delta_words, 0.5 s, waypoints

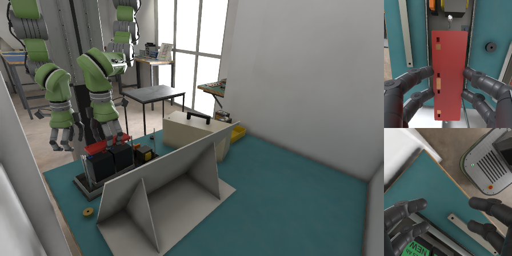R -434 403 594, -1 100 0, -9 0 100, 54, tips 18 -35 135, 18 35 135, -18 35 135, -18 -35 135. L -267 346 547, 0 100 1, 77 1 -64, 39, tips 18 27 146, 18 -27 146, -18 -27 146, -18 27 146. Base. Camera 494, 3 45 89, 100 -7 0

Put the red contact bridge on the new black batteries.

R up 1 away 1 ccw 1t500500500i500500500m500500500r500500500 L down 14 near 2 tipnear 1 close 15t500488496i500519494m500519494r500480494 B500500500
